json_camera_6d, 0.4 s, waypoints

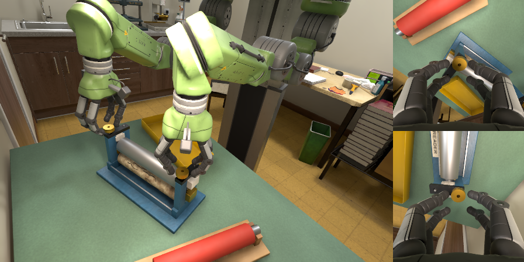R -248 -19 559, -17 81 57, -47 44 -77, 34, tips 19 -25 147, 18 25 146, -18 25 147, -18 -25 146. L -28 75 461, -10 79 60, -99 -11 -3, 34, tips 18 25 146, 18 -25 146, -18 -25 146, -18 25 147. Base. Camera 1336, 11 -83 -54
{"right": {"position": [-0.248, -0.019, 0.559], "rotation": [0.867, 0.397, -0.302, -0.468, 0.440, -0.766], "gripper": 0.034, "thumb": [0.019, -0.025, 0.147], "index": [0.018, 0.025, 0.146], "middle": [-0.018, 0.025, 0.147], "ring": [-0.018, -0.025, 0.146]}, "left": {"position": [-0.028, 0.075, 0.461], "rotation": [-0.040, 0.601, -0.798, -0.994, -0.107, -0.031], "gripper": 0.034, "thumb": [0.018, 0.025, 0.146], "index": [0.018, -0.025, 0.146], "middle": [-0.018, -0.025, 0.146], "ring": [-0.018, 0.025, 0.147]}, "base": [0.000, 0.000, 0.000]}

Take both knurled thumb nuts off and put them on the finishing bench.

{"right": {"position": [-0.239, -0.023, 0.567], "rotation": [0.286, 0.608, -0.740, -0.950, 0.076, -0.304], "gripper": 0.034, "thumb": [0.019, -0.025, 0.146], "index": [0.018, 0.025, 0.146], "middle": [-0.018, 0.025, 0.147], "ring": [-0.018, -0.025, 0.146]}, "left": {"position": [-0.017, 0.078, 0.458], "rotation": [-0.709, 0.381, -0.593, -0.703, -0.451, 0.550], "gripper": 0.034, "thumb": [0.018, 0.025, 0.146], "index": [0.018, -0.026, 0.146], "middle": [-0.018, -0.025, 0.146], "ring": [-0.018, 0.024, 0.147]}, "base": [0.000, 0.000, 0.000]}
